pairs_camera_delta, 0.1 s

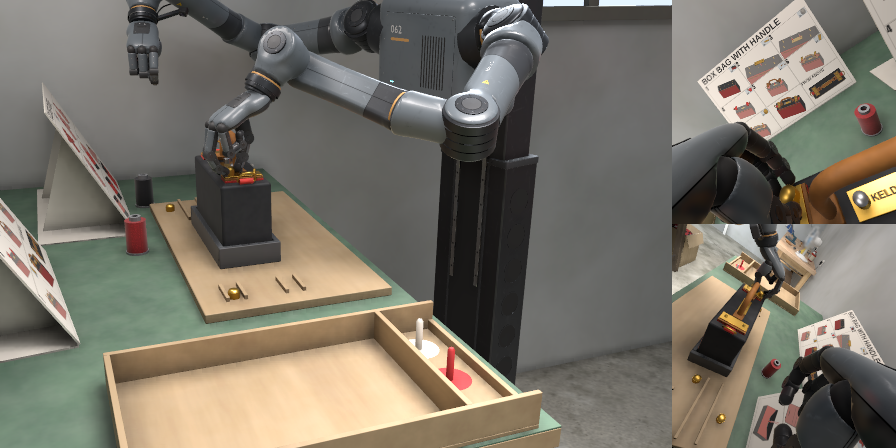R -404 -306 1623, -1 95 33, 12 32 -94, 9, tips 17 29 107, 25 64 109, 6 44 75, -13 40 67. L -188 -103 1315, 0 94 33, 83 -19 53, 16, tips 17 -32 123, 25 -65 124, 6 -63 123, -13 -42 57. Base. Camera 519, 1 -95 -32

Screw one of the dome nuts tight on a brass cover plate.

R: position x=+0 y=+0 z=+0 grip=+1 thumb thumb_x=+0 thumb_y=+0 thumb_z=+1 index index_x=+0 index_y=+0 index_z=+0 middle middle_x=+0 middle_y=+0 middle_z=+0 ring ring_x=+0 ring_y=+0 ring_z=+0 | L: position x=-1 y=-1 z=+0 rotation rx=-0.8 ry=-11.6 rz=-3.2 grip=-2 thumb thumb_x=-1 thumb_y=+3 thumb_z=+1 index index_x=+0 index_y=+4 index_z=+0 middle middle_x=+0 middle_y=+3 middle_z=+1 ring ring_x=+0 ring_y=+1 ring_z=+10 | base forward=+0 left=+0 turn_left=+0.0
